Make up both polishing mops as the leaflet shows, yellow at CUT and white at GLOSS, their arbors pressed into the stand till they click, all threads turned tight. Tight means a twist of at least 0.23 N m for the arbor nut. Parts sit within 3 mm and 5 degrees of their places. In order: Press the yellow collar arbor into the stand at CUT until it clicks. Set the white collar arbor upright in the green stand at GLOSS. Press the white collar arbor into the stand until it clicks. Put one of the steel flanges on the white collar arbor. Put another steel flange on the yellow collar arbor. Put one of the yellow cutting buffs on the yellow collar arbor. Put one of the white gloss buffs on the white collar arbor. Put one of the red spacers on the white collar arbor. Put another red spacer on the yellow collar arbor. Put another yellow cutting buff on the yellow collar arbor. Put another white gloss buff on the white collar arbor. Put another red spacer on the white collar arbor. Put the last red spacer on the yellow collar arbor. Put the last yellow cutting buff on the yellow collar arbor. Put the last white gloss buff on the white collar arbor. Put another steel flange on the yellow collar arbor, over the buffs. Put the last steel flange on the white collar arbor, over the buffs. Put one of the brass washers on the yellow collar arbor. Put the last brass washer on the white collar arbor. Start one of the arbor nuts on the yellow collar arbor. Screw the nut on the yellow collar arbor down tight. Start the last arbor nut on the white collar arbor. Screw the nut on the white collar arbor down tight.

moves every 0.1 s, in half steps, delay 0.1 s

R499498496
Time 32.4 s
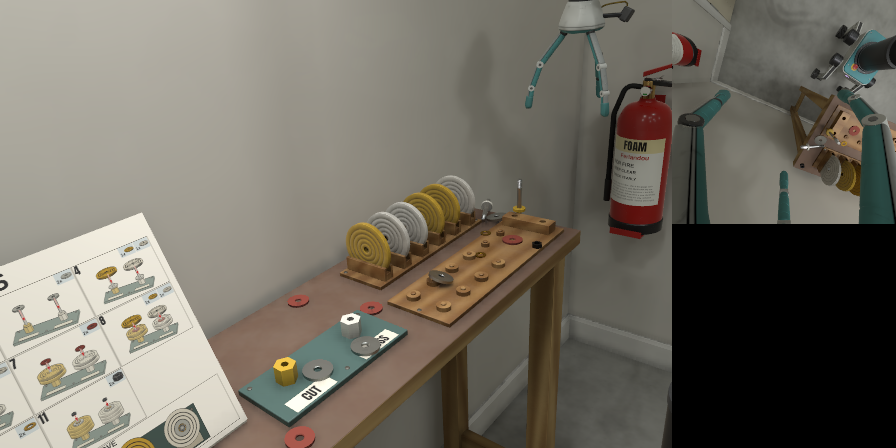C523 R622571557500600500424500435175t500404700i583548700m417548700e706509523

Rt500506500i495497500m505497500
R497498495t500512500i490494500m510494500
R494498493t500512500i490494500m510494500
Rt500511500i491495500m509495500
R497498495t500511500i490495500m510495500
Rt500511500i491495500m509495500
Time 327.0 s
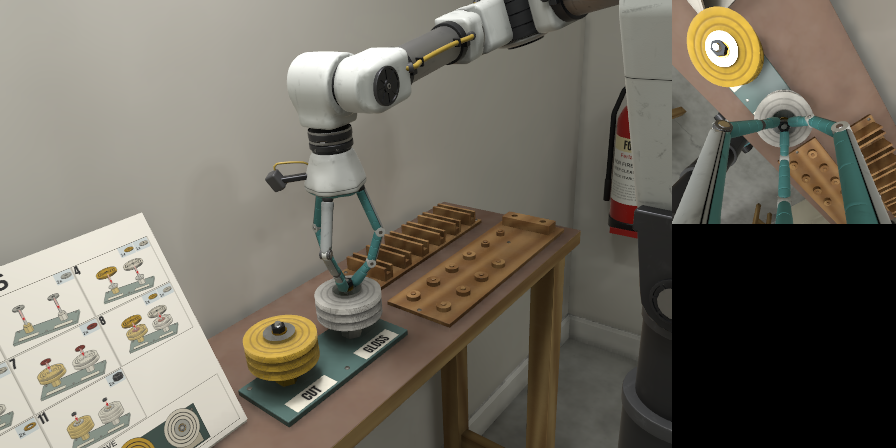C523 R495600440500600500541500591012t500487698i511506698m491506698e571516490

hold
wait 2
Rt500506498i491495497m508494497
R501496496500494500500t500499500i500500501m500500501
R501496496500460500500i501500500m499500500e498484502
R501496496500420500500t500499500i501501500m499501500
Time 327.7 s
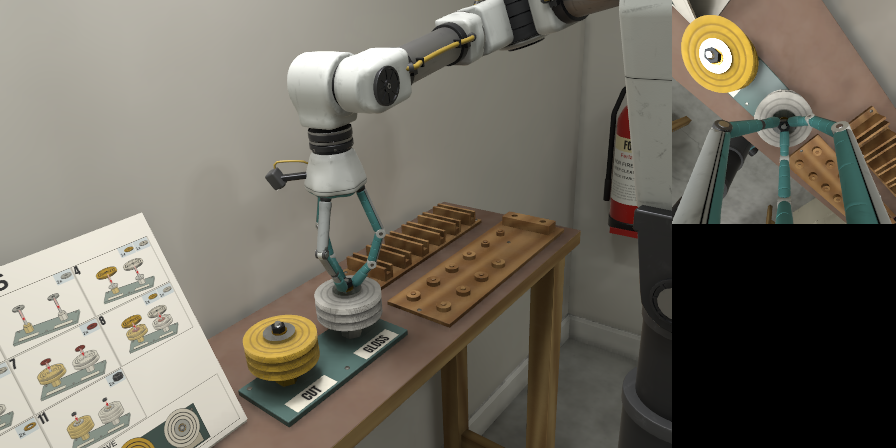C523 R495600440500600500544500590014t500486698i512507699m490507699e571516490

R500498498500382500500t500498500i501500499m498501499
R500498498500360500500t500497500i501500499m497501500e495470503
R500498498500348500500i502500499m498501500
R500498498500344500500t500499500
R499498496500342500500e492466502
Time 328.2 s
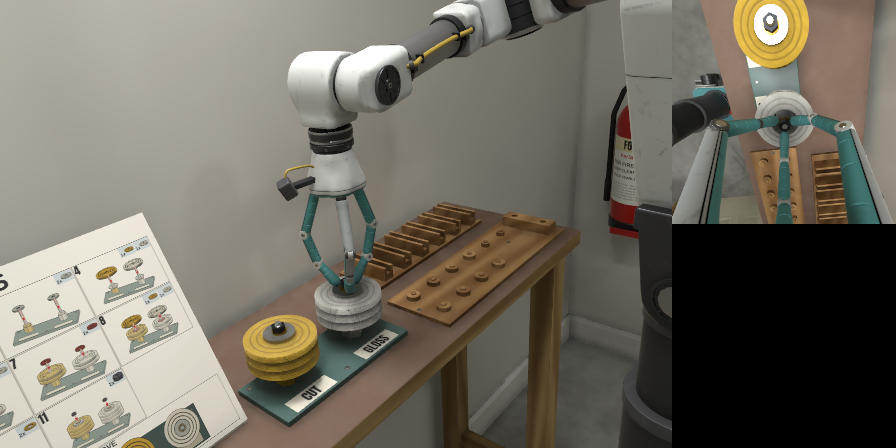C523 R495600440500600500464500593021t500483699i515509698m487508699e570511490

R500498498500342500500t500499500i501501500m497501500
R500498498500340500500t500498501i501501501
R500498498500340500500i501501501
R499498496500342500500i501501501m498501501e494474499
R499498496500342500500
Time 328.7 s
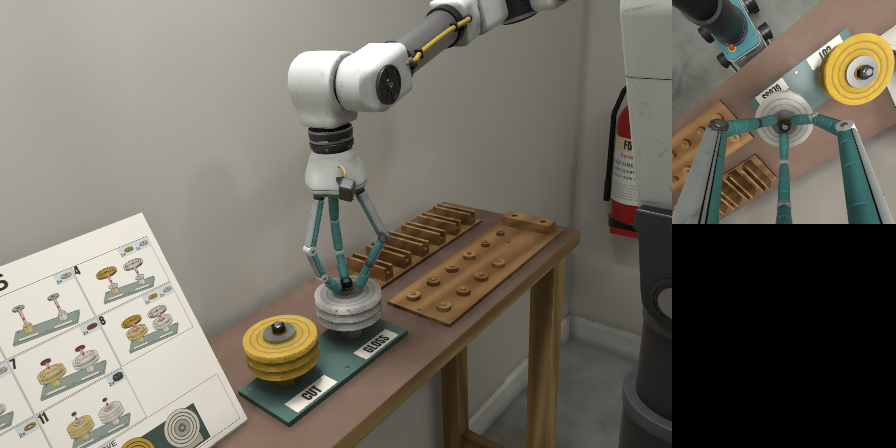C523 R495600440500600500401500511025t500481699i517510699m484509699e569505490

R499498496500342500500
R500498498500342500500
R502498498500342500500t500499500e496478499
R502498498500342500500
R500498498500342500500
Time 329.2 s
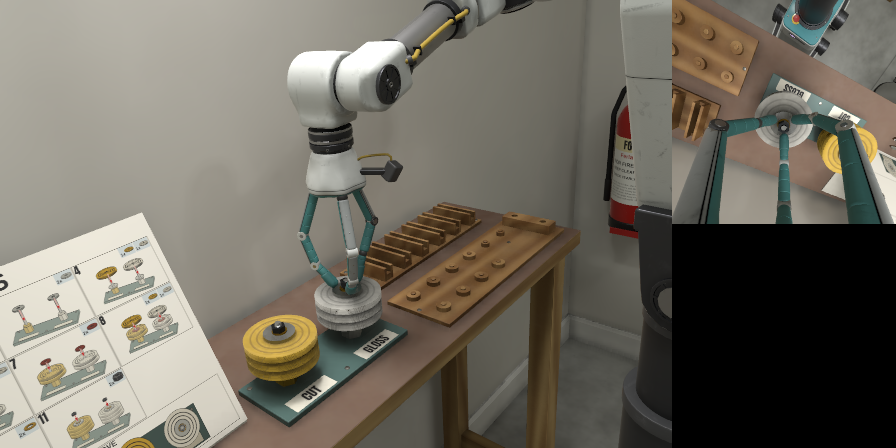C523 R495600440500600500434500425027t500481699i517510699m483510700e568502490

R500500498500342500500t500503500i498498500m503498500e493476497
R500498498500348500500t500509500i493496500m508495500
R500496498500362502500t500502499i497498499m503498499
R501498496500402500500t500506498i491495497m509495497
R501500496500452500500t500511495i486492494m515492493
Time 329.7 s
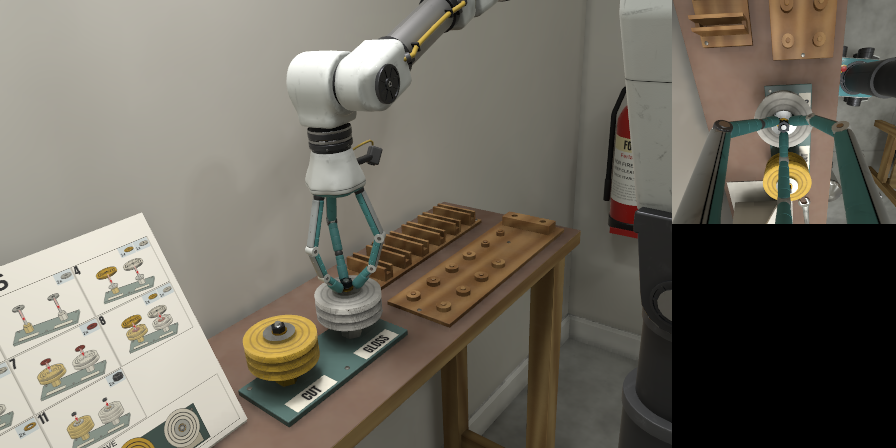C523 R495600440500600499533499405017t500485700i513507699m487507700e566497489

R500500498500518500500t500514495i483490493m518490492
R500500498502574500500e502506502
R502500498502618500500t500507498i490495496m511494496
R501500496502642500500
R502500498500652500500m511493496
